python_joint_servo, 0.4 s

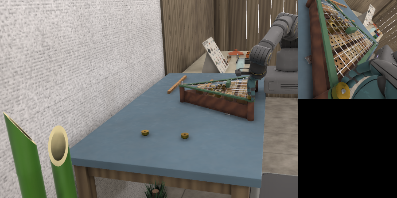R joints -84 63 -16 49 -2 102 152, 215 431 104, 0 -1 -100, 18 -98 1, 41, tips 13 13 104, 20 65 106, 5 67 105. Torso joints 582. Base. Camera 142 1722 491, 36 -89 -28, -93 -36 -8
arm.servo_j([-1.470, 1.105, -0.287, 0.862, -0.036, 1.785, 2.653])
arm.gripper.move(0.041)
arm.move_thumb(0.013, 0.013, 0.104)
arm.move_index(0.020, 0.065, 0.106)
arm.move_middle(0.005, 0.067, 0.105)
torso.move(0.582)
base.move(0.000, 0.000, 0.000)

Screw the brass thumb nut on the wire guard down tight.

arm.servo_j([-1.572, 0.941, -0.287, 1.157, -0.242, 1.511, 2.354])
arm.gripper.move(0.039)
arm.move_thumb(0.013, 0.014, 0.104)
arm.move_middle(0.005, 0.065, 0.105)
